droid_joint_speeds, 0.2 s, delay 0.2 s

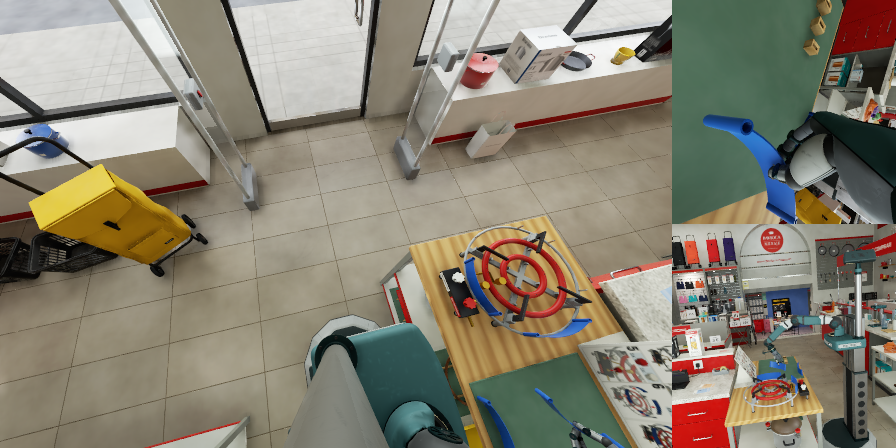R joints 23 78 53 83 97, 548 -176 101, -11 70 -71, -70 -56 -44, 0, tips 15 33 124, 21 44 118, 4 44 115. Torso joints 843. Base. Head 77 66. Camera -47 231 921, 9 40 -91, 98 -22 0

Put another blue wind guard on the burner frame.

[-0.34, -0.28, 0.23, -0.40, -0.90, 1.00, 0.000, 0.000, 0.000, 0.000, 0.000, 0.000, 0.000, 0.000, 0.000, 0.000, 0.000, 0.000, 0.00, 0.00, 0.00]
